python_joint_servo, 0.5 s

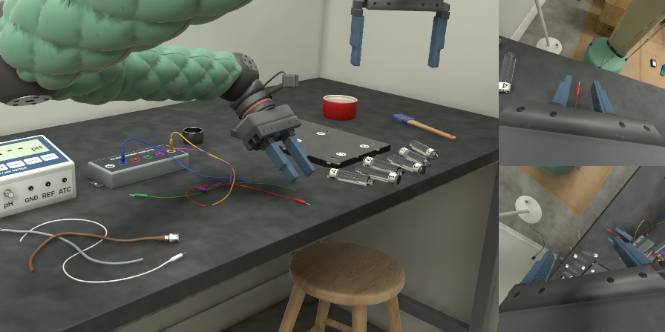R joints 77 18 -81 110 -101 99 -90, 630 121 271, 0 0 -100, 0 100 0, 110. L joints 55 47 -72 86 115 -88 77, 708 243 57, -52 -53 -67, -71 70 0, 37. Torso joints 774. Camera -342 426 444, 94 -9 -34, -8 -100 4
right.servo_j([1.339, 0.314, -1.406, 1.920, -1.756, 1.730, -1.569])
right.gripper.move(0.110)
left.servo_j([0.958, 0.827, -1.265, 1.500, 1.999, -1.543, 1.342])
left.gripper.move(0.037)
torso.move(0.774)

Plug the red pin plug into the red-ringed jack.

right.servo_j([1.338, 0.314, -1.407, 1.919, -1.757, 1.730, -1.569])
left.servo_j([0.937, 0.818, -1.284, 1.464, 1.993, -1.498, 1.311])
left.gripper.move(0.021)
